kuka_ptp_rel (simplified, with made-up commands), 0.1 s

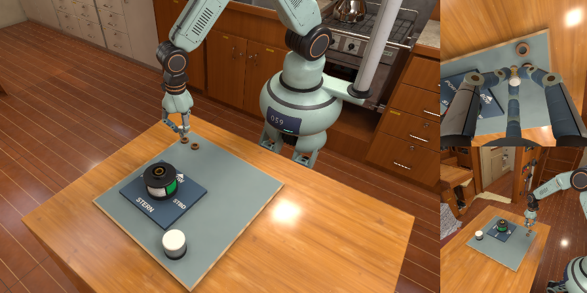R joints 25 29 104 4 41 -157, 439 -206 93, 0 0 -100, -63 77 0, 12, tips 0 -13 146, 12 8 146, -13 7 146. Torso joints 304. Base. Camera 974 342 713, -59 -43 -68, -59 81 0

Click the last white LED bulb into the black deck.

PTP_REL {A1 -1.70, A2 0.79, A3 -3.94, A4 -0.52, A5 3.23, A6 2.15}
GRIP(19.1)
